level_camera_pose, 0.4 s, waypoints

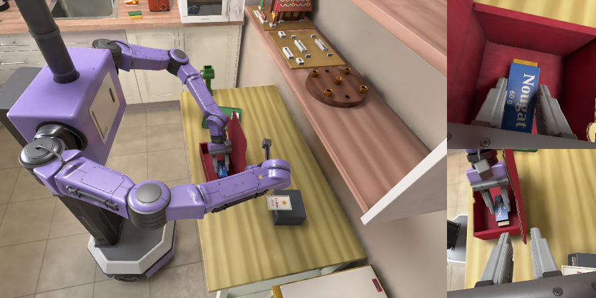R 143 731 525, -16 76 63, 97 0 24, 26. L 42 911 652, 13 84 -52, -97 0 -24, 39. Base. Camera 954, 4 77 64, 100 -6 0
R536683381484576563597500524026 L511728413513584448403500476039 B500500500

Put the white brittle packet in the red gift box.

L510728413512585448403499476055
